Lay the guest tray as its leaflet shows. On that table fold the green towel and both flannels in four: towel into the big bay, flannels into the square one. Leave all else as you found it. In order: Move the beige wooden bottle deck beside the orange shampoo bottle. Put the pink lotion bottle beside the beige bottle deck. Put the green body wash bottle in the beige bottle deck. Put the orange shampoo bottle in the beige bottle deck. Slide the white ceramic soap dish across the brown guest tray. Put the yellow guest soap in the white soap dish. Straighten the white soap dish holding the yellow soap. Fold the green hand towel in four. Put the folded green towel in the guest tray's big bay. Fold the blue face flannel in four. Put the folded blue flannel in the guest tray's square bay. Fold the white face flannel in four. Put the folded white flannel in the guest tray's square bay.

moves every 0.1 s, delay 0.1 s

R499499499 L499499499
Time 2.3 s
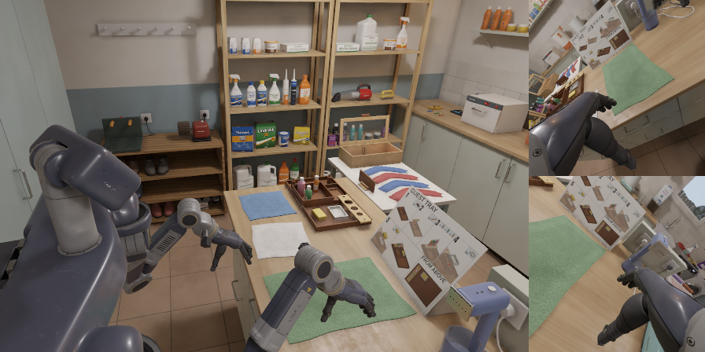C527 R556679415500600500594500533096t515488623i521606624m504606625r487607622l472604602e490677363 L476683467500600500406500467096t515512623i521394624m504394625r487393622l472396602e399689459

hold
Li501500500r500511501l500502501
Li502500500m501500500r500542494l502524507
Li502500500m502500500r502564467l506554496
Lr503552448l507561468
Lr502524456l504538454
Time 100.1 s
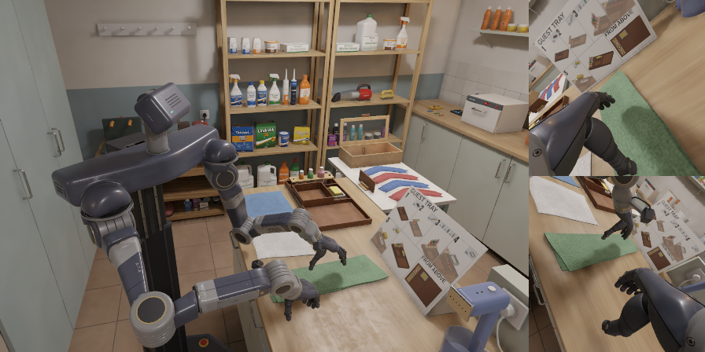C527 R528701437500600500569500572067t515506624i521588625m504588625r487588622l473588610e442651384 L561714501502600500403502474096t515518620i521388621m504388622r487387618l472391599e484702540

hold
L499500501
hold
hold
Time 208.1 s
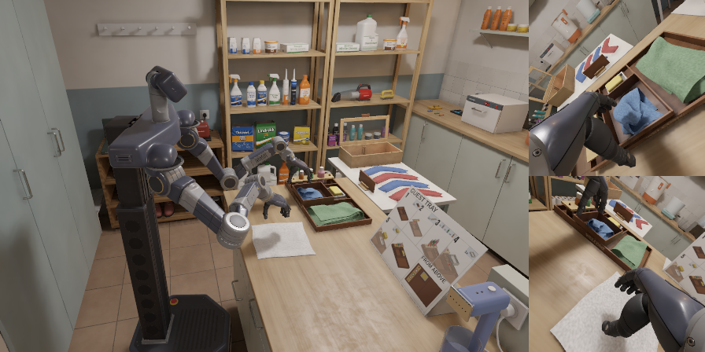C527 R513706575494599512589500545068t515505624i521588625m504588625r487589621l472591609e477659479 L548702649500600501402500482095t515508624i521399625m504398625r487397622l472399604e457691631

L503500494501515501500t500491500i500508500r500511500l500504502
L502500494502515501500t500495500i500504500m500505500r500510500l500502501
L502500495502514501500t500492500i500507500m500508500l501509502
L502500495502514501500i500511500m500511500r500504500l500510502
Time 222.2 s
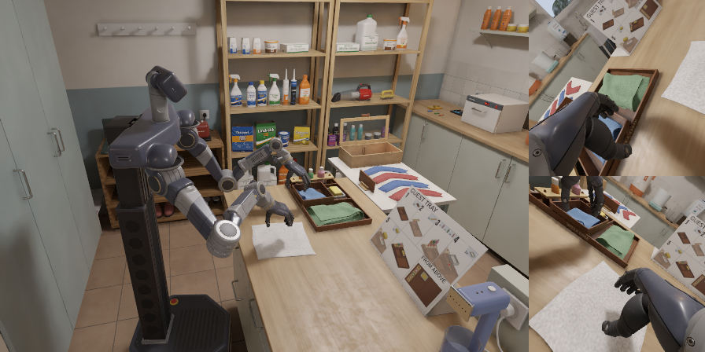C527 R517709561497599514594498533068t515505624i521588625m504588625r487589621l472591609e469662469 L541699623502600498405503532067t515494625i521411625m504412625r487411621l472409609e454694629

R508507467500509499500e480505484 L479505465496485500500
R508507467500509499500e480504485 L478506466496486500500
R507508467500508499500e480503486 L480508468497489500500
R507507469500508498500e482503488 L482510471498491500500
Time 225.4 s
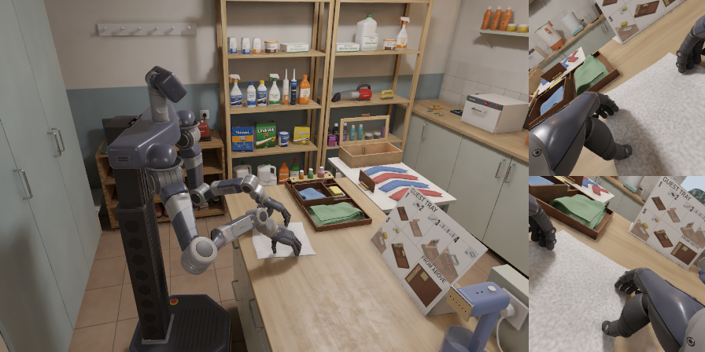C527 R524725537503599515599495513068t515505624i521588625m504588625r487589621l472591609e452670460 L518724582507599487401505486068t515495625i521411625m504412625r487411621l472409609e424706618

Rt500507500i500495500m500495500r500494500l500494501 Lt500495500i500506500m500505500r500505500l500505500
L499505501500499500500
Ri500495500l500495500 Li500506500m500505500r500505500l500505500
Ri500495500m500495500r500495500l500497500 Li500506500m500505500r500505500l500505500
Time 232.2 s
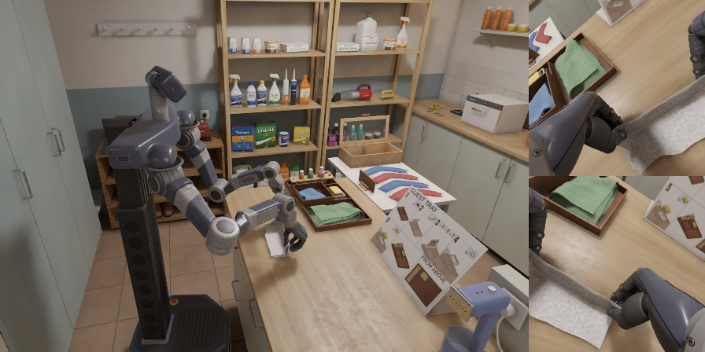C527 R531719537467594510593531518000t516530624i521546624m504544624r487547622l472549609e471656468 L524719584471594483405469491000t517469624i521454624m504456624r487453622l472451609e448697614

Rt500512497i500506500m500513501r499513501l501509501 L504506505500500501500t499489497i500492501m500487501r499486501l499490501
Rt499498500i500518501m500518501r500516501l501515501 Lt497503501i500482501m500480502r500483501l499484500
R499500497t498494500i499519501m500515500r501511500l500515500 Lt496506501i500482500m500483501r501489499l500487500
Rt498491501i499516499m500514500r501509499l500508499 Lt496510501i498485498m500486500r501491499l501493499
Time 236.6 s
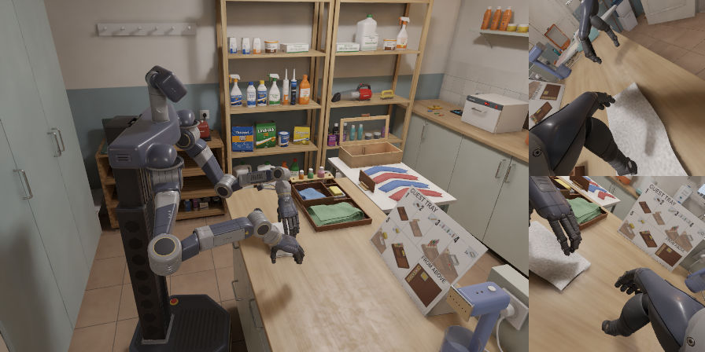C527 R521706501495599513595500531067t515506625i521588625m504588625r487589622l472590609e432657446 L524715560500600499474501596096t515518620i521388621m504387622r487387618l472390599e456693616

hold
hold
hold
L495499500500504500500
L492499499500509500500
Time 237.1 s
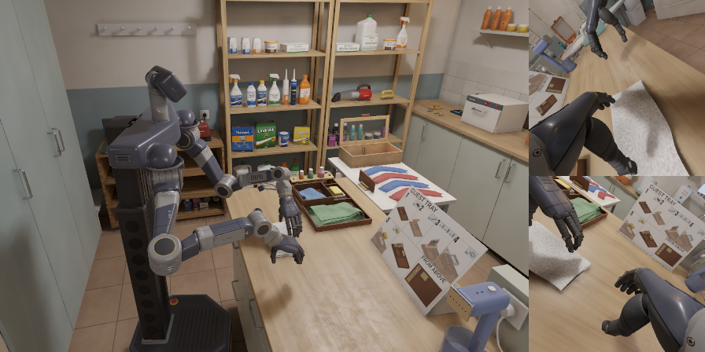C527 R521706501495599513595500531067t515506625i521588625m504588625r487589622l472590609e432657446 L526714561500600499468501595096t515518620i521388621m504387622r487387618l472390599e456693616

L491499499500511500500
L491500499500510500500
L494500500499506500500
hold
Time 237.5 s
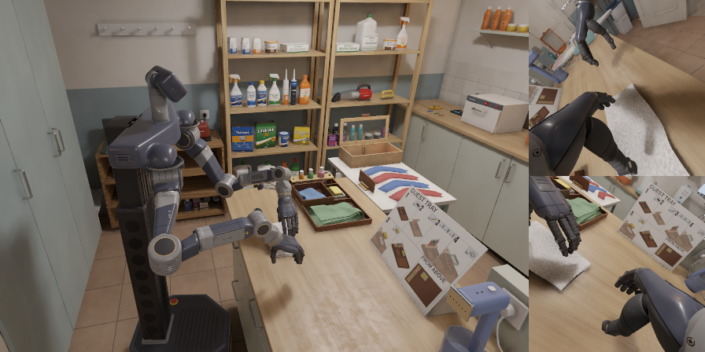C527 R521706501495599513595500531067t515506625i521588625m504588625r487589622l472590609e432657446 L523715560500600500482500598096t515518620i521388621m504387622r487387618l472390599e457692616

hold
L499499501500500500500
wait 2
L500509501500499500500
L500517501500498499500
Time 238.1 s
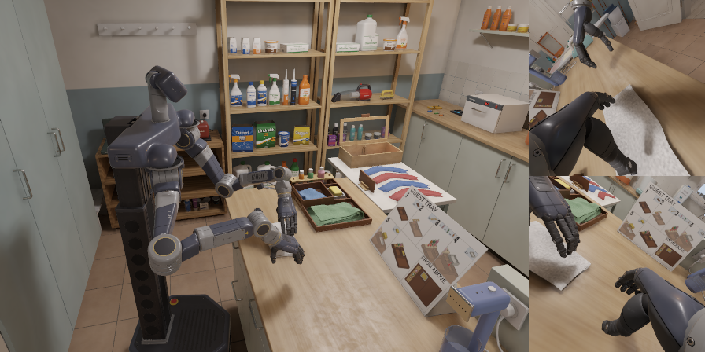C527 R521706501495599513595500531067t515506625i521588625m504588625r487589622l472590609e432657446 L522715560500600499484501599096t515518620i521388621m504387622r487387618l472390599e457692616

L499518501
L499515501
L499514501500500500500
L499513501
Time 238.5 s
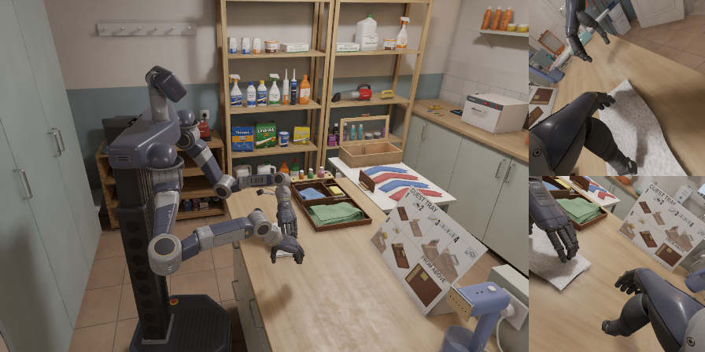C527 R521706501495599513595500531067t515506625i521588625m504588625r487589622l472590609e432657446 L523722560500600499483501598096t515518620i521388621m504387622r487387618l472390599e454694616

L499508501
hold
Lt500495503i500506503m500505503r500506503l500507505
hold
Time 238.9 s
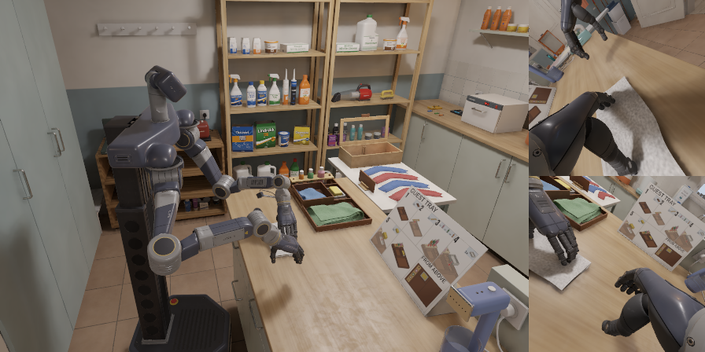C527 R521706501495599513595500531067t515506625i521588625m504588625r487589622l472590609e432657446 L523725560501600499483501598096t515518620i521388621m504387622r487387618l472390599e453694616

Li500506503m500505503
Lt499492503i500506502m500506502r500505501
Lt499491503i500506502m500507502r500505500l500501501
Lr500506500l500499499
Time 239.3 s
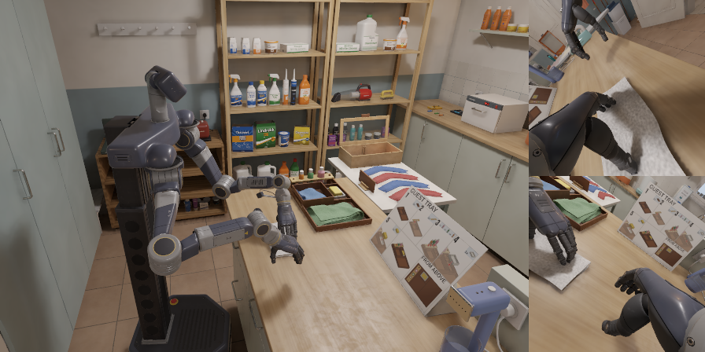C527 R521706501495599513595500531067t515506625i521588625m504588625r487589622l472590609e432657446 L523724560501600499483502598096t516518621i521392623m504389624r487393621l472397603e453694616

Li500503501r500505500l500498499
Lm500506501r500506500
Lr500506500
Lt500498501m500501500r500506500
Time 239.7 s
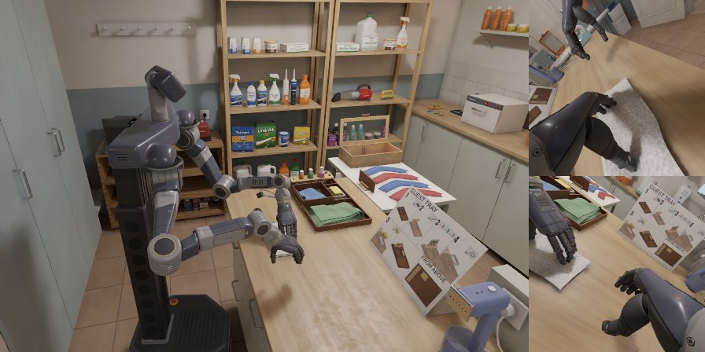C527 R521706501495599513595500531067t515506625i521588625m504588625r487589622l472590609e432657446 L523724560501600499483502598096t515515622i521394624m504391624r488401621l472397603e453694616

Li500499500r500502501
Lt500482505i500506502m500505501r500493500l500501500
Lt500464505i499515503m500510501l500501501
Lt501451503i499523504m500515502
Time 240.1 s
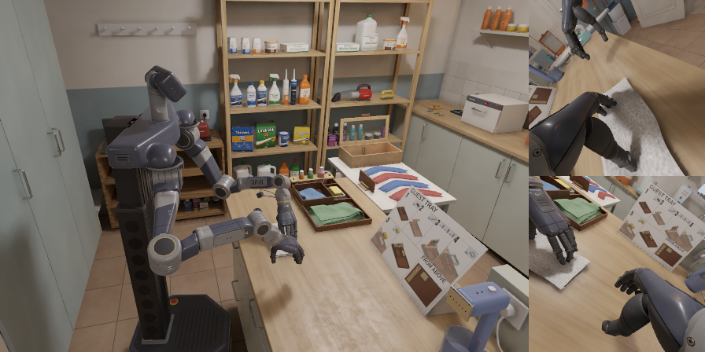C527 R521706501495599513595500531067t515506625i521588625m504588625r487589622l472590609e432657446 L523724560501600499483502598096t515514622i521395624m504391624r488404622l472396602e454694616

Lt502452501i499524504m500516502r500502500l500498499
L498508501t503460495i500521502m500513501r500506500l500499500
Lt504468490i500523498m500517499r500508500
Lt505466481i500534491m500529496r500514500l500502501
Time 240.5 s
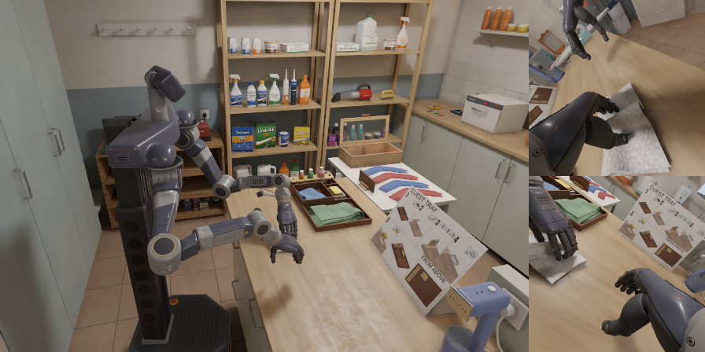C527 R521706501495599513595500531067t515506625i521588625m504588625r487589622l472590609e432657446 L523723560501600499482501598046t515472627i520414628m505408626r488401621l472395602e454694616

Lt503478486r500520500l500503502
Lt502483489i500529490m500521496r500525500l500503502
Lt502484491i500525492r500521500l500503501
Lt502483491
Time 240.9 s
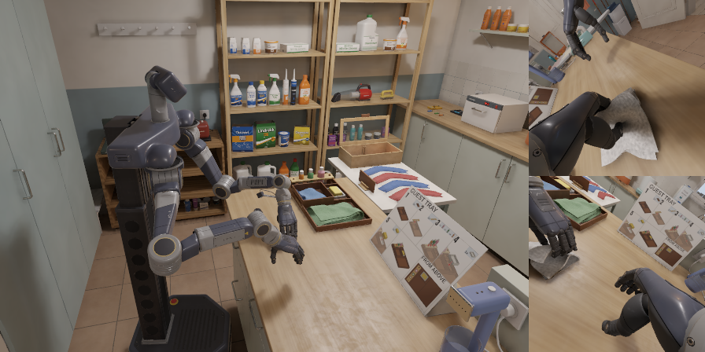C527 R521706501495599513595500531067t515506625i521588625m504588625r487589622l472590609e432657446 L523724559501600498483502598010t517454618i521429625m504430624r488422622l473400605e454694616

Lt502482491m500511497l500503501
Lr500508498l499503501
Lt502481490i499524492m500511497l499504502
Li499525492r500508498l500504501
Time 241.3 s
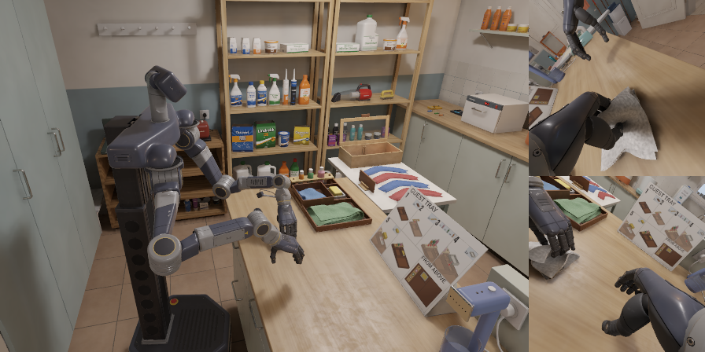C527 R521706501495599513595500531067t515506625i521588625m504588625r487589622l472590609e432657446 L523724559501600498483502598008t518455618i521430625m504432625r487431622l473408608e454694616

Ll500502501
Lt502480489m500511496l500502501
L498502504t502479489r501506498l500502501
L498493504i500525492l500501500
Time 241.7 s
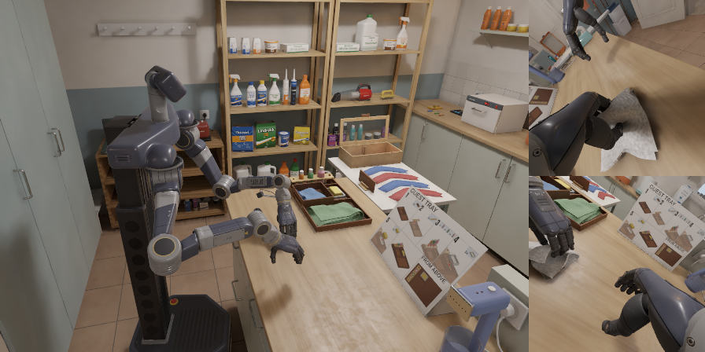C527 R521706501495599513595500531067t515506625i521588625m504588625r487589622l472590609e432657446 L523724559501600498483502599008t517455619i520430625m504433625r487434622l472411609e454694616

L498489503
L499492501i500525492m501511496
Lt502478488l500497499
Li498525491m500511496
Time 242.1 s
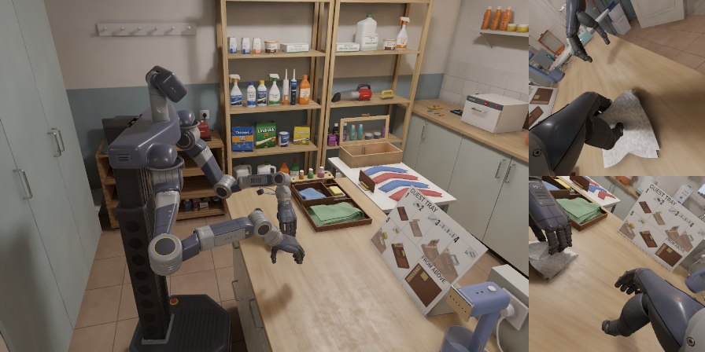C527 R522706501495599513595501531067t515506625i521588625m504588625r487589622l472590609e432657446 L523721560500600499483501598008t518455619i522431626m504434625r488435621l473416611e454694616

Li498525491m500512496
Lt502477488
hold
Li500526491
hold
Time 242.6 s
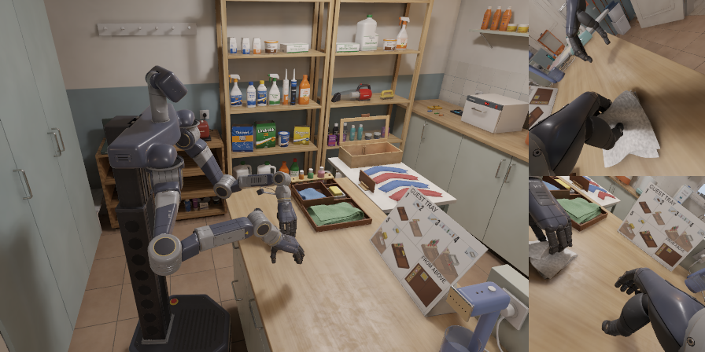C527 R521706501495599513595500531067t515506625i521588625m504588625r487589622l472590609e432657446 L523721560500600499483501599007t518456619i521431626m504435625r488435621l473415610e455693616

L499497503500497500500t502476487m500512495
L499489510500491500500
L499482517500485500500
L499480520499482500500
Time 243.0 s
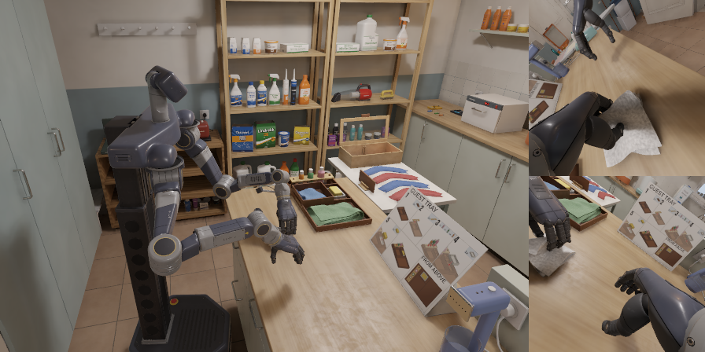C527 R522706501495599513595500531067t515506625i521588625m504588625r487589622l472590609e432657446 L523718563500600500474500596007t518456619i523432626m504435625r488435621l473415610e454694617

L499480520500482500500
L499480519500482500500
L500480519500482500500
L500480519500482500500
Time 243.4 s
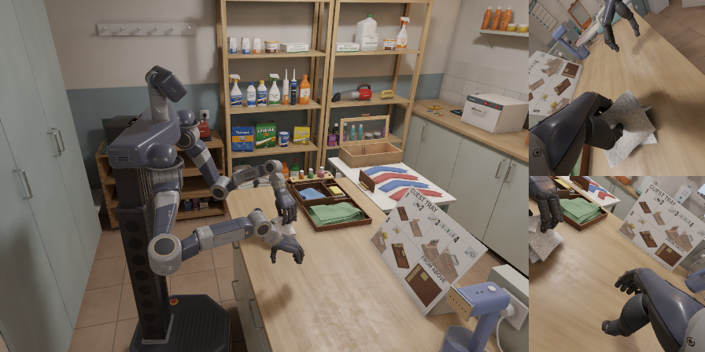C527 R521706501495599513595500531067t515506625i521588625m504588625r487589622l472590609e432657446 L523709571500600499448501585007t517456620i523432626m504435625r488435621l473415610e450696619

L499480519500483500500
L499483521500483500500
L500486525500482500500
L500491530500482500500i497525490m501513495
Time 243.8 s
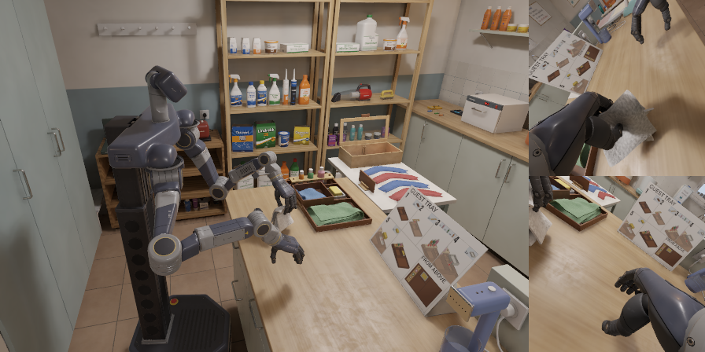C527 R521706501495599513595500531067t515506625i521588625m504588625r487589622l472590609e432657446 L523701580501600499427501568007t516456620i523433626m504435625r488434622l473414610e448697619

L500494534501483500500
L499496537501483500500
L499498538500482500500t505475486
L500498537500482500500
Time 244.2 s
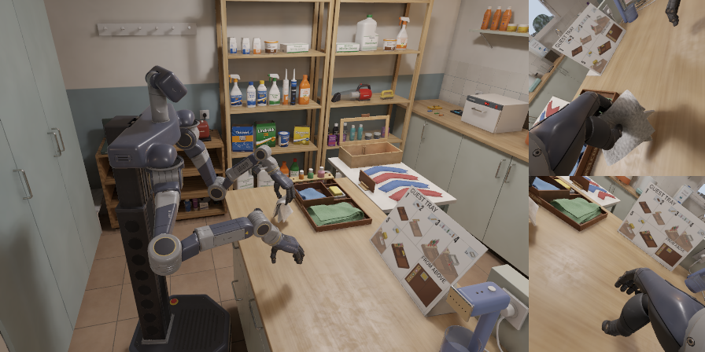C527 R521706501495599513595500531067t515506625i521588625m504588625r487589622l472590609e432657446 L523699595501600500411501546007t514456620i522433626m504435625r488434622l473414610e446699621

L500498537500482500500
L500498537500482500500
L499497537501482500500
L499497537501483500500
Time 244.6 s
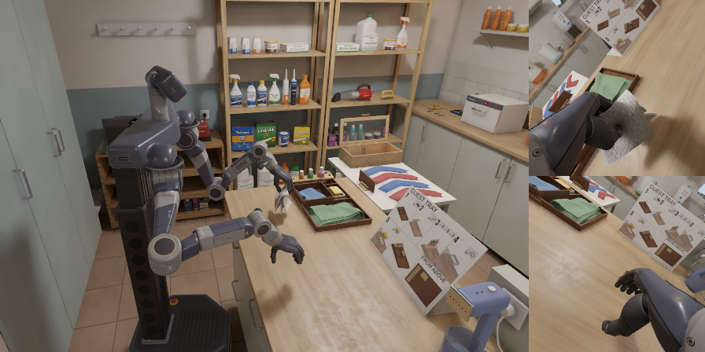C527 R521706501495599513595500531067t515506625i521588625m504588625r487589622l472590609e432657446 L524698612501600500402501520007t513456620i522433626m505435625r488434622l473414610e443700623

L500498537500483500500t506474486
L500498537500482500500
L500498537500482500500
L500498537500482500500
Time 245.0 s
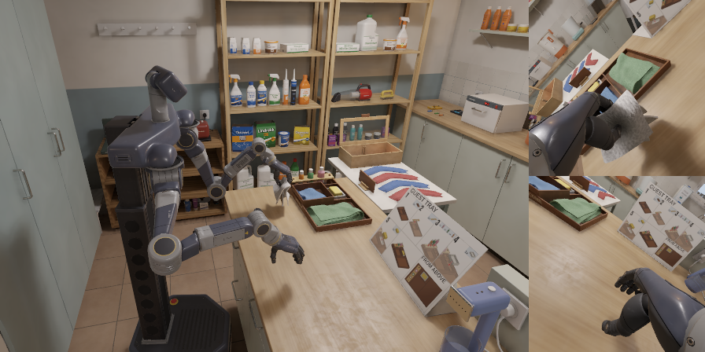C527 R521706501495599513595500531067t515506625i521588625m504588625r487589622l472590609e432657446 L524697628500600500400500493007t512457620i522433626m505435626r488434622l473414610e443700625

L499498532501485500500
L499498518501491500500
hold
Li498525491
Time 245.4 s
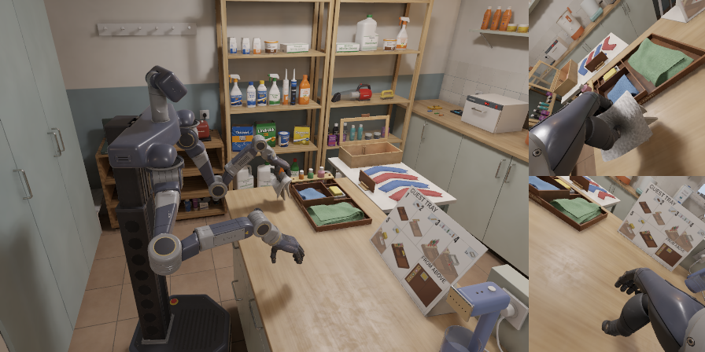C527 R521706501495599513595500531067t515506625i521588625m504588625r487589622l472590609e432657446 L524696639500600500403500475007t511457620i522434626m505435626r488433622l473413610e444699626

hold
hold
hold
Lm500513495
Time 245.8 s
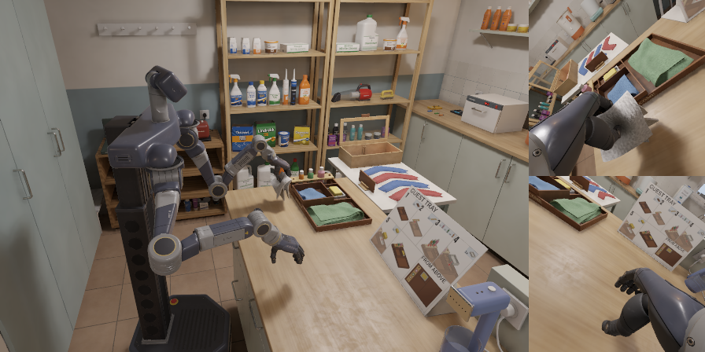C527 R521706501495599513595500531067t515506625i521588625m504588625r487589622l472590609e432657446 L524696638500600500403500475007t511457620i522434626m505435626r488433622l473413610e444699626

Li498525490
hold
Lt508473485
hold
hold
